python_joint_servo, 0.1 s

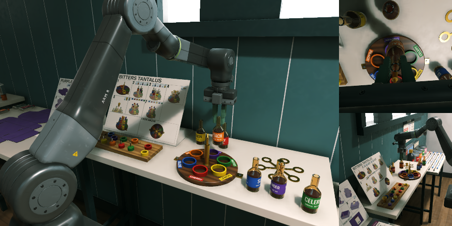R joints 12 46 59 0 74 -12, 647 -194 158, 1 0 -100, 0 -100 0, 18. Torso joints 476. Base. Camera -147 -441 494, 81 47 -35, 49 -87 -2
arm.servo_j([0.215, 0.811, 1.035, 0.003, 1.284, -0.214])
arm.gripper.move(0.018)
torso.move(0.476)
base.move(0.000, 0.000, 0.000)

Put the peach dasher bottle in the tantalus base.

arm.servo_j([0.162, 0.706, 1.192, 0.004, 1.237, -0.163])
arm.gripper.move(0.000)
